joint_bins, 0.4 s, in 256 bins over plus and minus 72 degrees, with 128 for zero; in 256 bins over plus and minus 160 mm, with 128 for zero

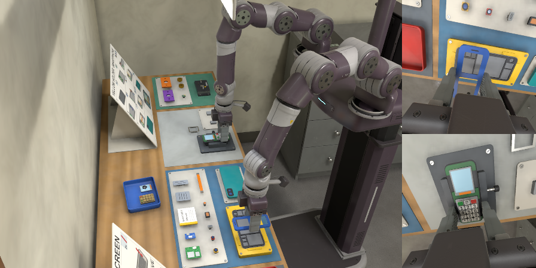R joints -2 72 -9 117 55 0 -46, 405 -173 44, 0 0 -100, -12 -99 0, 46. L joints 17 54 21 79 0 26 -25, 485 318 98, 0 0 -100, -14 -99 0, 46. Torso joints 829. Base. Camera 882 1092 1070, -23 -76 -61, -96 29 1

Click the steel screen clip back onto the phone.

128 127 125 131 125 128 131 126 128 128 128 128 128 128 128 98 128 128 128 128
